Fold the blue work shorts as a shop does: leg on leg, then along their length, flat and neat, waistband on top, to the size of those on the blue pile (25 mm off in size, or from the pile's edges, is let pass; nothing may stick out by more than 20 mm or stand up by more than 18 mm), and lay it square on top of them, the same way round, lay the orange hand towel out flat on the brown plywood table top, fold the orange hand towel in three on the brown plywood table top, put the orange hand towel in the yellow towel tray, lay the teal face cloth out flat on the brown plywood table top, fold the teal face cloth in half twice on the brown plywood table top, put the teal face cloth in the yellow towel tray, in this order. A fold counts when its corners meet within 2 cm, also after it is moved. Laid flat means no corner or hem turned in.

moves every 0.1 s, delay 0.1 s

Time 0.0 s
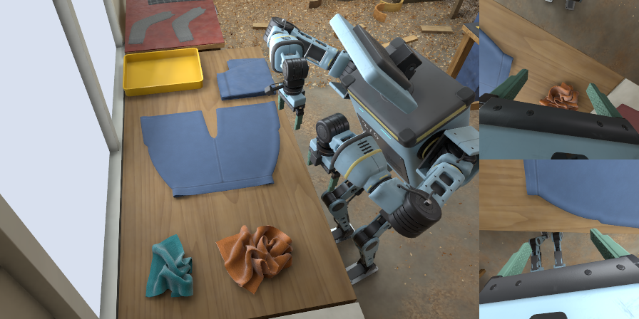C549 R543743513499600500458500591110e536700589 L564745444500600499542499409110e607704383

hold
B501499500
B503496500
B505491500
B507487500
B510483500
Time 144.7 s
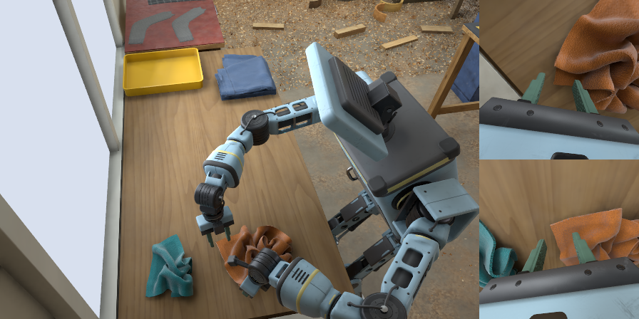C549 R480794413512598482593496537049e512734489 L508794373486598516559496581052e578723323

R500507500 L500507500
hold
R500500500
hold
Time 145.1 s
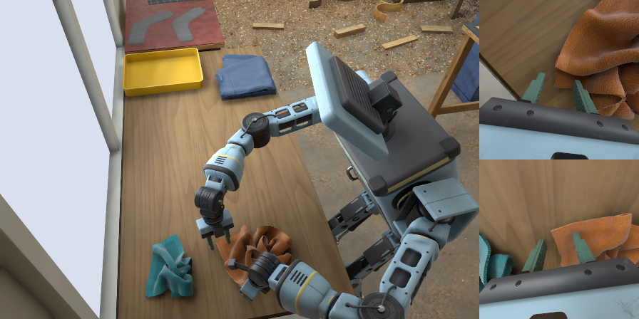C549 R480797413512598482592496538049e512735489 L508798373486598516558496581052e578724324

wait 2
R500500500 L500500500
R500502500 L500502500
R500503500
R501503499 L499503500
R501503499
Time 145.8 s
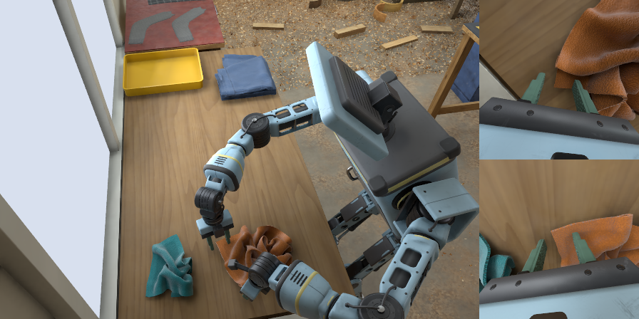C549 R480798413512598482592496538049e513736489 L508798373486598516558496581052e578724324

R500504499 L500501501
R500504500 L500501501
R501503500 L500502500
R500504500 L500503500
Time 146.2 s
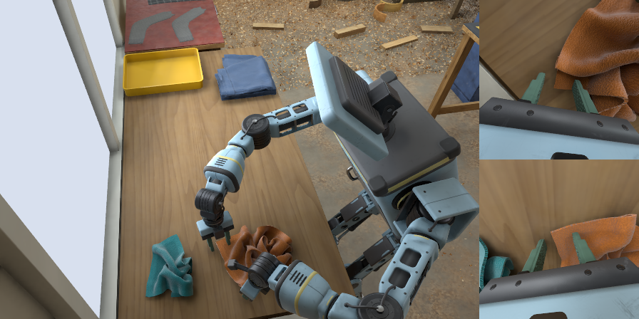C549 R481799412512598482592496538049e513736488 L508799373486598516558496581052e577725324

L499503500
L499503501
L499503501
L500503500
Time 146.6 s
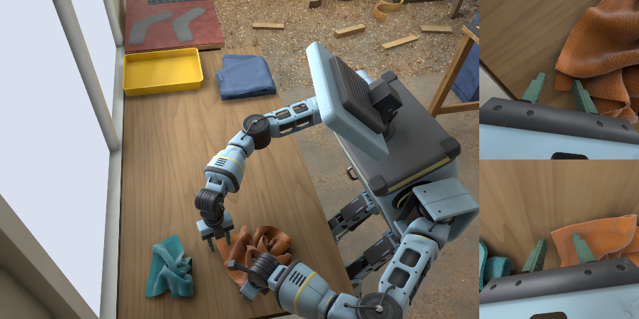C549 R481799412512598482592496538049e513736488 L508800373486598516558496581052e577725324

hold
L500502500
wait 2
R501503500500500501495 L500502501499499500492
R503503500 L501502502
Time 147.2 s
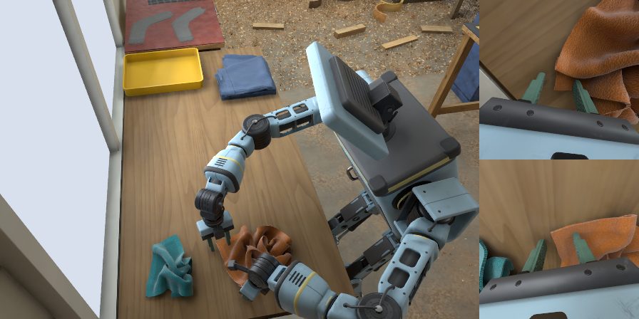C549 R481799412512598482592496538049e513737488 L508800373486598516558496581051e577725324

R503503501500500500493 L502502502500500500492
R503503501 L502502502
R503504501500500500494 L502502502500500499494
R504503502500500499500 L503502503
